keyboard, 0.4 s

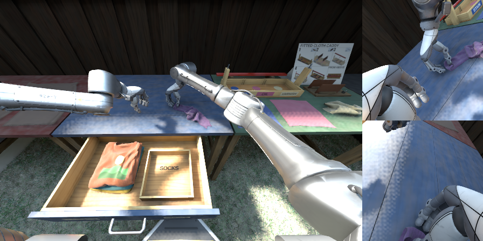R -42 479 619, 16 98 -12, -91 19 36, 21, tips 16 32 134, 25 69 135, 7 69 135, -11 70 132. L -199 393 485, 4 99 10, -36 10 -93, 35, tips 14 -25 135, 25 -76 136, 6 -76 135, -12 -77 132. Base. Head 0 45. Camera 1301, 0 71 70, 100 0 0

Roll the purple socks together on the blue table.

R> a3 r11 w1 z8 thumb -1 -4 -1 index 0 3 1 middle 0 3 1 ring 0 3 -1
